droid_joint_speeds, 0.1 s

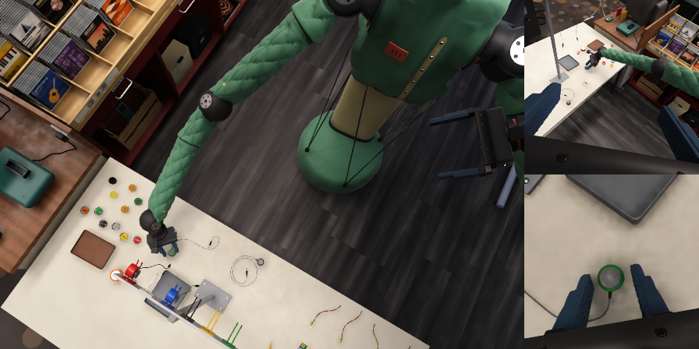R joints 51 34 -60 33 -80 48 -67, 988 -508 767, 39 38 -84, 70 -72 0, 43. L joints 68 39 -19 141 -87 89 29, 499 101 1573, 38 -75 -53, -89 -46 1, 110. Torso joints 888. Camera 889 -132 2290, -23 -11 -97, -43 90 0

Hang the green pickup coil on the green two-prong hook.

[0.02, -0.09, 0.03, -0.19, 0.04, 0.01, -0.14, 0.61, 0.00, 0.00, 0.00, 0.00, 0.00, 0.00, 0.00, 0.00, 0.000]
